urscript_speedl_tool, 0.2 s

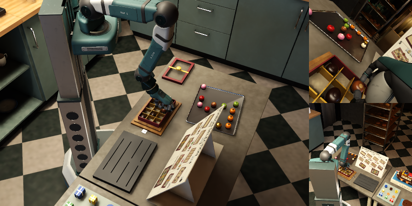R 70 1187 1113, 0 100 0, 90 0 -44, 12, tips 17 27 107, 18 64 108, 6 44 67. Base. Camera 1231, 1 71 70, 100 -2 0

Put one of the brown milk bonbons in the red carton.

speedl(in_tool([-0.002, -0.001, 0.001, 0.00, 0.00, 0.00]), a=5)
rq_move(227)
set_thumb([-0.004, -0.006, 0.005])
set_index([0.000, 0.011, 0.007])
set_middle([0.000, 0.000, 0.000])
set_base([0.000, 0.000, 0.00])
